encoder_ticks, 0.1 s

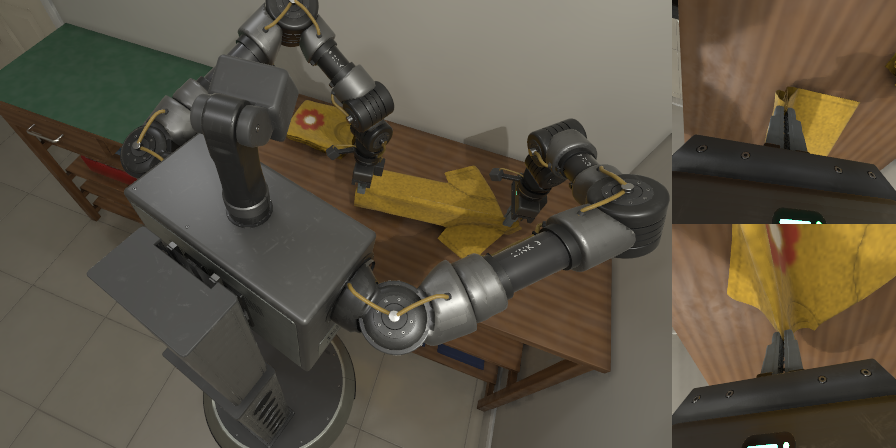R joints 111 36 -125 87 -68 18 -152, 575 -351 104, -1 0 -100, 93 37 -1, 4. L joints 114 -2 -117 109 -56 14 133, 430 8 105, 0 0 -100, 93 38 0, 3. Torso joints 698. Base. Camera -163 -285 942, 46 28 -84, 58 -81 4
3308,2458,623,3043,1269,2251,315,4,3350,2021,719,3292,1407,2210,3556,3,698,0,0,2048

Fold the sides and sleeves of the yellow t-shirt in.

3323,2421,617,2984,1255,2293,291,1,3375,2039,717,3264,1401,2252,3516,1,698,0,0,2048
